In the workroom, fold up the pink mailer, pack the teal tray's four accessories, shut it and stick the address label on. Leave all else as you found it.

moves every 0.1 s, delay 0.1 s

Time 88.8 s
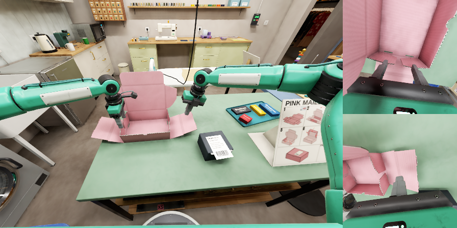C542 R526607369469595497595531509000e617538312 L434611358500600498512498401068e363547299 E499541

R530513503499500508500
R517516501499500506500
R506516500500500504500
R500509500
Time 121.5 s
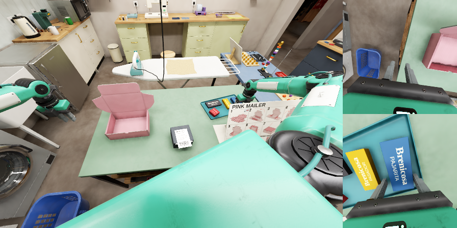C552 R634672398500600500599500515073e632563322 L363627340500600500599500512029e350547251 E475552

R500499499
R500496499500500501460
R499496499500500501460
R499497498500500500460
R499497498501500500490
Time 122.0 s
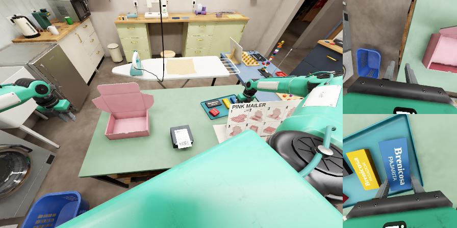C552 R633671398500600500599500514055e632562321 L363627340500600500599500512029e350547250 E475552

R500496499501500500490
R500492499500500500490
R499486499
R499475498
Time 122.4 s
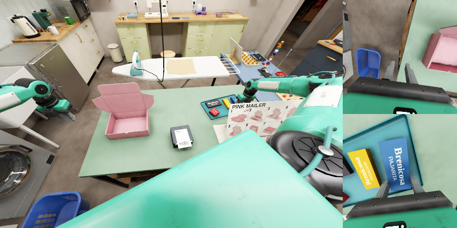C552 R633668398500600500599500514054e633561320 L363627340500600500599500512029e350547250 E475552

R500467498
R500477498
hold
R499498500
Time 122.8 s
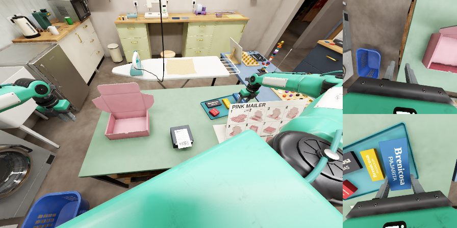C552 R634660398500600500599500514054e636560316 L363627340500600500599500512029e350547250 E475552

hold
hold
hold
Re496495505 Le502501502
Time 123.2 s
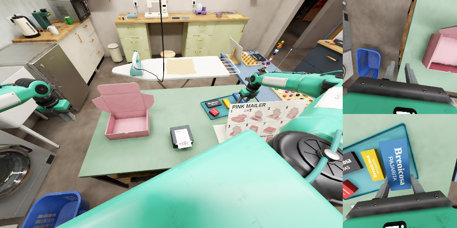C552 R633660398500600500599500514054e636560316 L363627340500600500599500512029e350547250 E475552

hold
R499498500e496494507
Re494492508 Le502499503
hold
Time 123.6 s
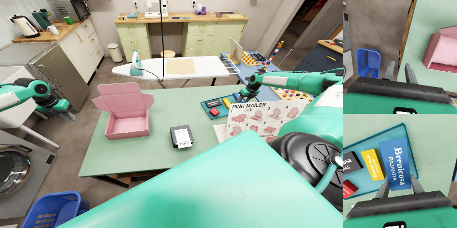C552 R633660398500600500599500514054e635557318 L363628340500600500599500512029e350546250 E475552

Re495495506
Le500504501
R500498498e496498505
Re497499504
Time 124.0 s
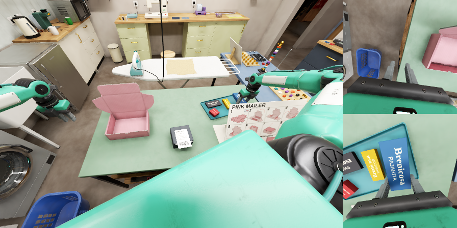C552 R634660398500600500599500514054e634555318 L363628340500600500599500512029e350547250 E475552

hold
hold
R484480505e501499500
R467463512e501501499 Le501501503
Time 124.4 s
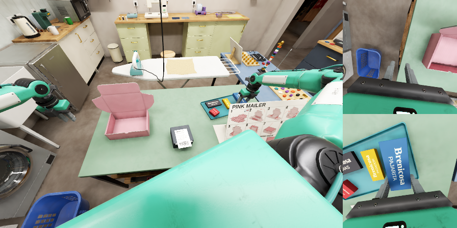C552 R631657399500600500599500514054e634555318 L363627340500600500599500512029e350547250 E475552

R458461513e498503503 Le501501503
R454468510e495502509
R449476509e491499513
R445483507
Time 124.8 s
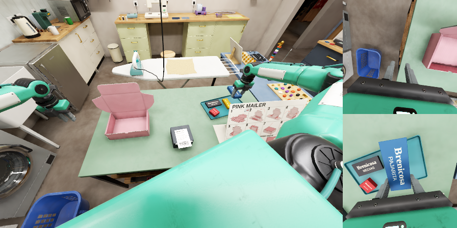C552 R614644404500600500599500514054e633555320 L363627340500600500599500512029e350547250 E475552

R443489503
R443492501
R443494498
R442495495
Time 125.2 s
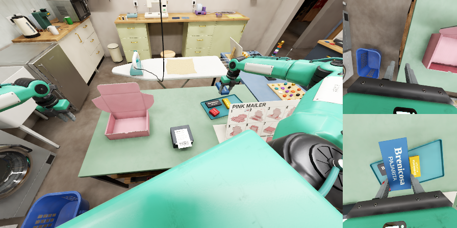C552 R589640406500600500599500514054e627554328 L363627340500600500599500512029e350547250 E475552

R443496490500501500500e480495520
R444496486e480492518
R446496481e481495517
R448496476e482496515
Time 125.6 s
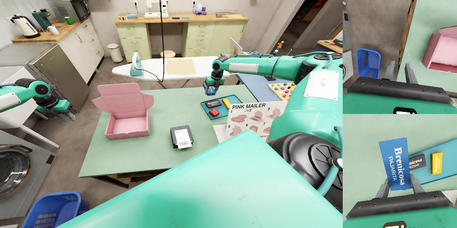C552 R561639401501600500599499513054e619552335 L363627340500600500599500512029e350547250 E475552

R450496471
R452497468
R453497465
R455498464500501500500e480495514
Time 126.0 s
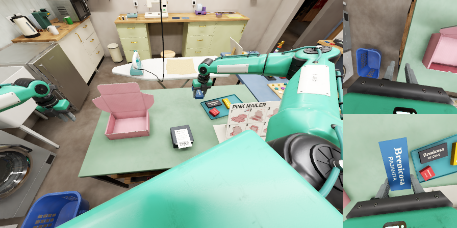C552 R542638390500600500599499513054e613550340 L363627340500600500599500512029e350547250 E475552

R455498464e476495516
R455498463e472495517
R455499463
R455498464
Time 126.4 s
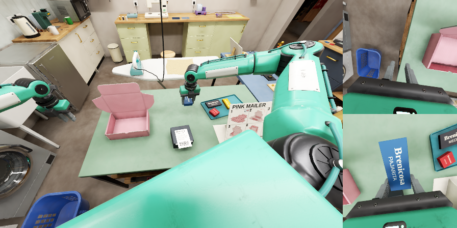C552 R519637373501600501599499512054e602548347 L363627340500600500599500512029e350547250 E475552

R454498465
R453499467500501501500e457498518
R451500470e453498517
R450500473e447501516
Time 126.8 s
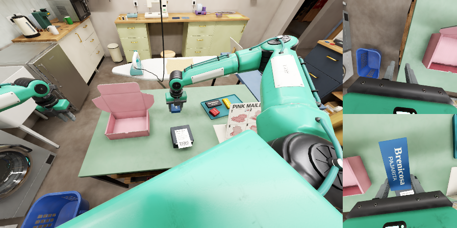C552 R501637360500600501599500511054e584547355 L363627340500600500599500512029e350547250 E475552

R448501477e444503513
R447501480
R446503483500500500500
R445501487
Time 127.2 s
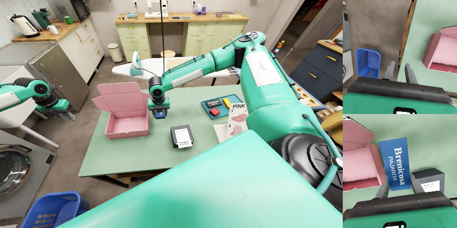C552 R477637351500600500599499511054e560548359 L363626340500600500599500512029e351546250 E475552

R445504489e442509500
R445504492e442507496
R444504493e446510493
R444505494e445512489 L501499499
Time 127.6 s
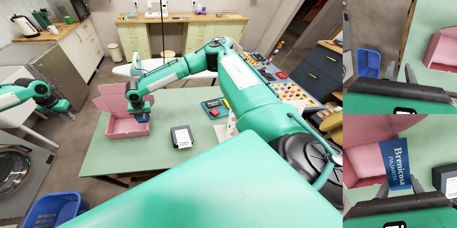C552 R452641347501600500599499511054e535553358 L363627339500600500599500512029e351547250 E475552

R445504494
R446503494
R450503495
R458503496e460510481
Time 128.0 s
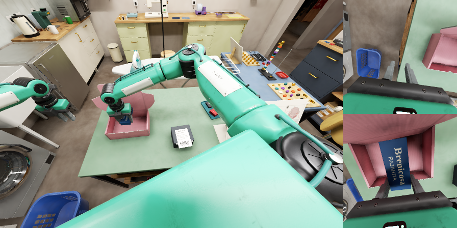C552 R425642344501600500599499511054e513558351 L364627340500600500599500512029e351546250 E475552

R469502497
R480501498
R491500500
hold
